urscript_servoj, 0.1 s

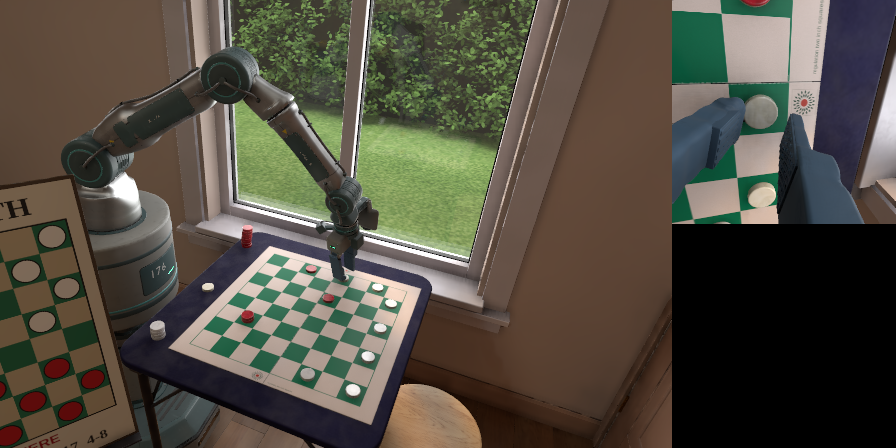R joints -11 51 90 20 35 15, 649 170 748, 7 22 -97, 34 91 23, 33. Torso joints 104. Base. Camera 856 -852 1484, -21 84 -50, 96 28 7
servoj([-0.1912, 0.8865, 1.5639, 0.3563, 0.6029, 0.2595])
rq_move(162)
set_torso([0.104])
set_base([0.000, 0.000, 0.0000])

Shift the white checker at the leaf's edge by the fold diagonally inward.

servoj([-0.1892, 0.8829, 1.5785, 0.3716, 0.5961, 0.2442])
